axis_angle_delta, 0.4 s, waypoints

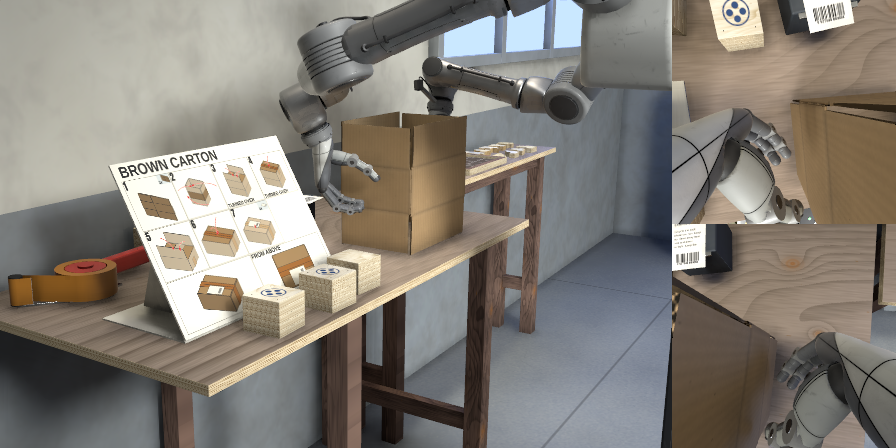R 637 -268 141, -65 46 -60, 65 -7 -76, 50, tips 13 18 134, 25 84 135, 6 84 135, -11 86 131. L 604 59 138, -65 -60 -46, -45 -18 87, 51, tips 13 -17 134, 25 -84 135, 6 -85 135, -11 -85 131. Base. Camera -459 1428 485, 62 -75 -24, -77 -64 0

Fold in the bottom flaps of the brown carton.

right position: 0.1 0.0 3.5; gripper: 6.8; thumb: -0.2 -1.0 0.0; index: 0.0 1.0 0.0; middle: 0.0 1.0 0.0; ring: 0.0 1.0 0.0
left position: 0.0 0.1 1.1; rotation: 0.31 -0.92 -0.24 5.8; gripper: 4.1; thumb: 0.1 -0.5 0.0; index: 0.0 0.5 0.0; middle: 0.0 0.5 0.0; ring: 0.0 0.6 0.0
base: 0.0 0.0 0.0
